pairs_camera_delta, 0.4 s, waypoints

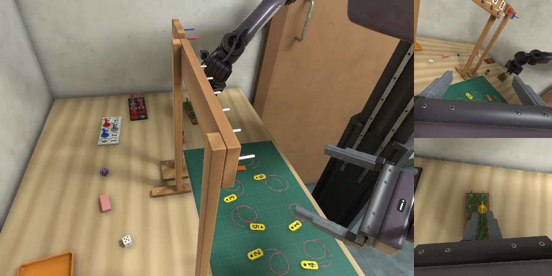R -26 -147 913, -27 24 93, 90 -27 33, 14. L 179 69 407, -77 -31 55, 55 -76 34, 110. Base. Camera 540, 6 -77 -64

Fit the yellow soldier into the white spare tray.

R: position x=-8 y=-8 z=+19 rotation rx=-0.3 ry=+1.0 rz=+0.7 | L: position x=+0 y=+0 z=+0 | base forward=+0 left=+0 turn_left=+0.0
